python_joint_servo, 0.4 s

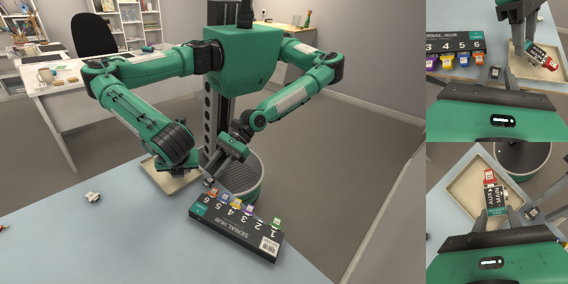R joints 92 77 -97 93 110 -108 41, 445 -516 857, -46 20 -86, 39 92 1, 44. L joints 93 -19 -109 73 -109 20 33, 492 -424 848, 15 -80 -57, -98 -18 0, 34. Torso joints 510. Camera 871 -667 1300, -67 43 -60, 52 86 3
right.servo_j([1.604, 1.351, -1.686, 1.628, 1.915, -1.886, 0.721])
right.gripper.move(0.044)
left.servo_j([1.616, -0.336, -1.896, 1.273, -1.911, 0.344, 0.569])
left.gripper.move(0.034)
torso.move(0.510)

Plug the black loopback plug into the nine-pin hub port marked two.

right.servo_j([1.597, 1.370, -1.697, 1.699, 1.831, -1.921, 0.543])
right.gripper.move(0.034)
left.servo_j([1.595, -0.336, -1.881, 1.262, -1.908, 0.351, 0.537])
